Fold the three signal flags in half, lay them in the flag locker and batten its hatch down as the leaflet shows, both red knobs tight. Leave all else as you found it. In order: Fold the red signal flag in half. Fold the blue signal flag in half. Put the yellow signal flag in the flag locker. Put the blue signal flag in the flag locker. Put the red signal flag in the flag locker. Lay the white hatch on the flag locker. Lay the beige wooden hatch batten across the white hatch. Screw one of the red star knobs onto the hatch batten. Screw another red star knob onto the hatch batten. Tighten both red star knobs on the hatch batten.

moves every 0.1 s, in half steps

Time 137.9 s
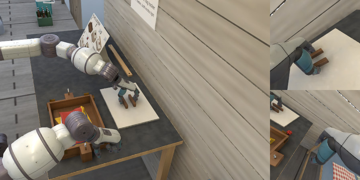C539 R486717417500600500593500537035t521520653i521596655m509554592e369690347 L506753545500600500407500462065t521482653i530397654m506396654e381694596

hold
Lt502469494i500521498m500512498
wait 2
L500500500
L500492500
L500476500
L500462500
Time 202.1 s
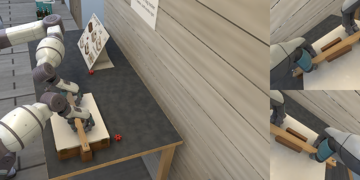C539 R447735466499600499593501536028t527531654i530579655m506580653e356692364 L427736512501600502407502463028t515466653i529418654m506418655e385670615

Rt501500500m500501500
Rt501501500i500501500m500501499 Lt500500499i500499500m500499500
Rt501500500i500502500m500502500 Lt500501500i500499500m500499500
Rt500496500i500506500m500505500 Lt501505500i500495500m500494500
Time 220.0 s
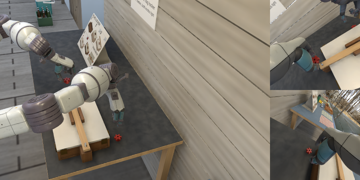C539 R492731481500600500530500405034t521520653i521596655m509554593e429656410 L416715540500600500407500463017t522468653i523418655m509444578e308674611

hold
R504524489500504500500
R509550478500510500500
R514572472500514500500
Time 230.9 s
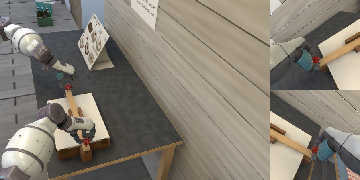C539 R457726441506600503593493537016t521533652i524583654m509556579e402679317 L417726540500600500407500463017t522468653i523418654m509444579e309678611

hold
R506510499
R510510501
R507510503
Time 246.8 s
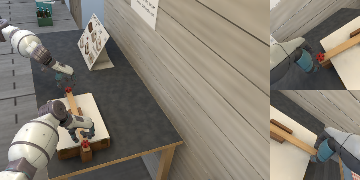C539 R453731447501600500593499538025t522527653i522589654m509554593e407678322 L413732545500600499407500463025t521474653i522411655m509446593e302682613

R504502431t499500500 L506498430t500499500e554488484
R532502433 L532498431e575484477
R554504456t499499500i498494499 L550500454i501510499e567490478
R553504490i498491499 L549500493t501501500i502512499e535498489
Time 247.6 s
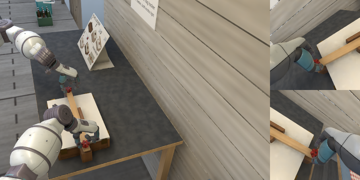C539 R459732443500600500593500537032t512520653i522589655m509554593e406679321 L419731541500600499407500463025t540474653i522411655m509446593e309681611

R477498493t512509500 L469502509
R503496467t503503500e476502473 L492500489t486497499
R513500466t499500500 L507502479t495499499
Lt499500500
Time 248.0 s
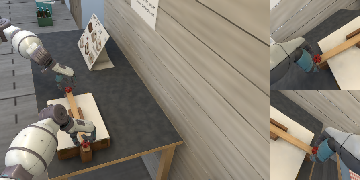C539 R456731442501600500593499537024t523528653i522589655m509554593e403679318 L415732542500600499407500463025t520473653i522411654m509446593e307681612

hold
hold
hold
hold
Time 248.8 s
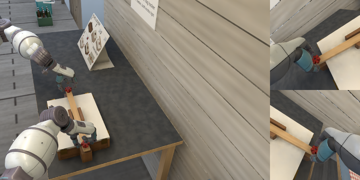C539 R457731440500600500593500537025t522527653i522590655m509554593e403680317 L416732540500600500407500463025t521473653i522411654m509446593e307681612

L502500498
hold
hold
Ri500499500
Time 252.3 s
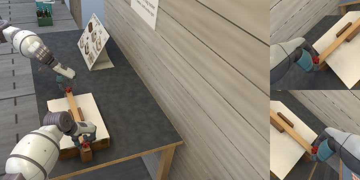C539 R457732441500600500581499558018t521530653i523582655m509554584e401682315 L417732540500600500401500489017t522470653i523419655m509446588e303684613

Rm500500496 Lm500500496
Rt502518496i503483495m500500497 Li501511497m500500496
Rt502521495i503481494m500501498
Rt503524494i504477493m500501498 Lm500500496
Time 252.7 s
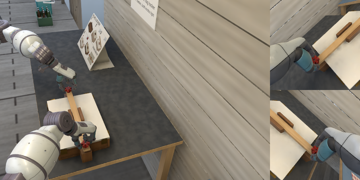C539 R457732441500600500581500558018t521530653i523582655m509554580e401682315 L417732540500600500401500489018t522470653i523419655m509446584e303684613

R498500502500504500500t503527493i504475492m500502498 L498500502500504500500m500500496
R498498502500510500500 L498498502500510500500
R498498502500514500500 L500498502500514500500t501489498i502512497m500499498e492496501
R500498502500514500500 L500500500500514500500t500486497i502515496m500498499
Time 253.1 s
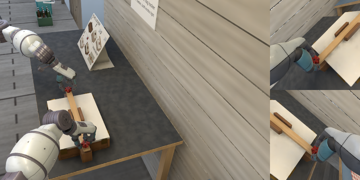C539 R457732441500600500585500552018t519530653i523581654m509556578e402681316 L417732540500600500400500496018t524470653i523419655m509446579e302684613

R500498502500514500500 L500498500500514500500t499483496i503517495m500498499
R500500502500514500500t506527493 L500498500500514500500t498481495i503520494
R500500500500510498500e503490506 L500500500500512500500t498478495i504523493
R500498500500508498500t509527492 L500500500498508500500t497476494i504525492
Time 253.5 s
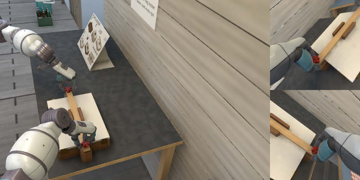C539 R457732441500600500589500546018t517531653i523581654m509556578e403680317 L417732540500600501400500503018t526470653i523419655m509444579e301684614

R500500500500498500500 L500500500500496500500
Lt495477493
hold
hold
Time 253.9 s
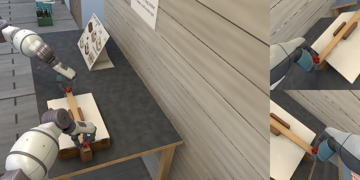C539 R457732441500600500588500547017t517531653i523581654m509556578e403680317 L417732540500600501400500500017t526469653i523420655m509444579e301684614

hold
R502498500500506502500t510527493 L500498498500506500500
R502498498500512502500 L500498498498510500500t494477493
R502498498500514500500 L500498498498510500500
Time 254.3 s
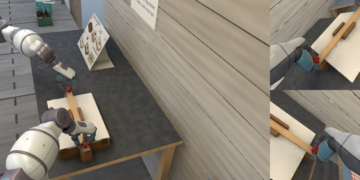C539 R457732441499600500590500544018t517530653i524581655m509556578e403680317 L417732540500600500400500503018t526469653i523419655m509444579e300684614

R502498500500512500500 L500498498500510500500
R502498498500510500500 L500498498500508500500
Rt512528492i503477492
Lt492477493i505526491
hold
Rt510522495i501483495 Lt495483496i504520494
Rt503507499i500494499 Lt498494499i501507499
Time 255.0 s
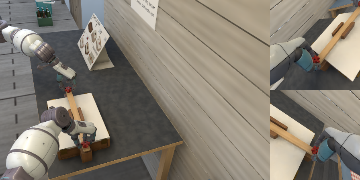C539 R457732441500600501592500540018t516530653i524581655m509556578e403680318 L417732540500600500400500505018t527470653i523419655m509444579e300684614

R502498498t500499500i500501500 Lt500501500i500499500
hold
Rt501500500i500501500
Rt501500500 Lt499501500i500500499
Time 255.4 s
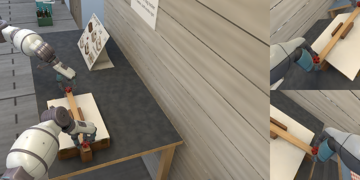C539 R457732441500600501592500539021t515527653i525582655m509556578e404680318 L417732540500600500400500506021t527472653i523416655m509444579e300684614

Rt501498500i499503500 Lt499503500i500498500
Rt503495500i498508500m500499504 L500500498t497507500i499492500m500501504
Rt505492500i496513499m500498509 Lt496510500i499488500m500502508
Ri496514499m500498509 Lt496507500i499489499m500502509
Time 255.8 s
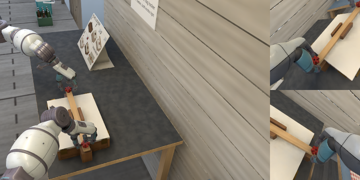C539 R457732440500600501592500539032t519521653i522592654m509554585e404680318 L417732539500600500400500507033t524479653i522406655m509446584e300684614

Rt503497500i499507500m500499509 Lt497503500i499495499m500500509
Ri500501500m500500506 Lt498499500
R500496500 L500496500i500501500m500499504
R498472500m500501502 L500472500
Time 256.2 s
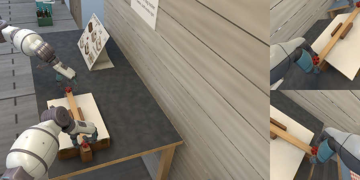C539 R457732441500600501592500539035t521520653i521596654m509554592e404680318 L417732540500600500400500507035t522480653i521403654m509445591e300684614

R495444497 L496444499500498500500
R478418485 L475418496500488500500
R459404472 L450404493500478500500e479454497
R446404463500502500500 L436404491500474500500e471450498
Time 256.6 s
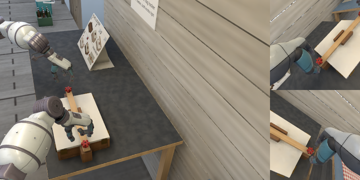C539 R452714437500600501592500538035t521520653i521596654m509555593e401676315 L411714539501600500400501496035t521480653i521404654m509445592e298678614

R442412462 L434412490500472500500
R455434470 L446434492500478502500
R471456480 L463458495500484502500
R486480490 L484480498
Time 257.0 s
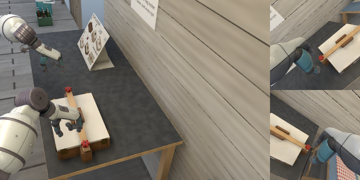C539 R443701431500600501593499538035t521520653i521596654m509555593e395674311 L400701537501600499402501481035t521480653i521404654m509445592e293672613

R495494497 L496494501
hold
hold
hold
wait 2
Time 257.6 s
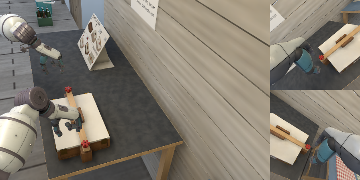C539 R443701431500600501593500538035t521520653i521596654m509555593e395674310 L400701538500600500402500482035t521480653i521404654m509445592e293671613

L498500502
hold
hold
hold
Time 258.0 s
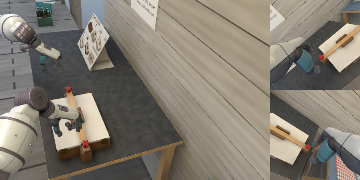C539 R443701431500600501593500538035t521520653i521596654m509555593e395674310 L400701538500600500402500482035t521480653i521404654m509445592e293671613

hold
hold
hold
hold
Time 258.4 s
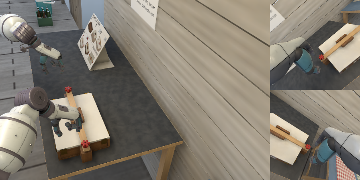C539 R443701431500600501593500538035t521520653i521596654m509555593e395674310 L400701538500600500402500482035t521480653i521404654m509445592e293671613

hold
hold
hold
hold
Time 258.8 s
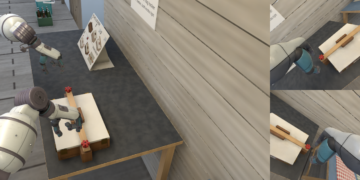C539 R443701431500600501593500538035t521520653i521596654m509555593e395674310 L400701538500600500402500482035t521480653i521404654m509445592e293671613

done
